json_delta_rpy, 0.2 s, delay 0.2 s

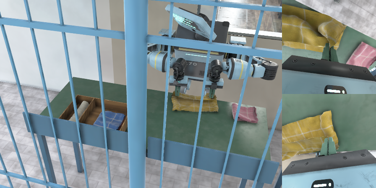R 469 -81 79, 0 0 -100, 17 -99 0, 2. L 431 130 79, 0 0 -100, -16 99 0, 3. Base. Camera 2028 120 1170, -79 -22 -58, -27 96 0

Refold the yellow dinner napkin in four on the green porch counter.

{"right": {"position": {"x": 10.1, "y": 1.2, "z": -7.9}, "grip": 0.00}, "left": {"position": {"x": 10.3, "y": 2.5, "z": -7.7}, "rotation": {"roll": 0.0, "pitch": 0.2, "yaw": 0.5}, "grip": 0.04}}
